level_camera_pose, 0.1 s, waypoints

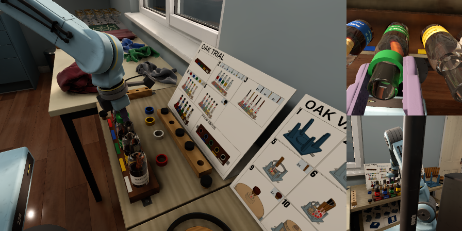R -130 329 424, 13 99 10, 64 -1 -77, 35. Base. Camera 477, 1 60 80, 100 -1 0
R467582356513599510564499423035 B500500500

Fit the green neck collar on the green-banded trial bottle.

R467583356514598510563499423000
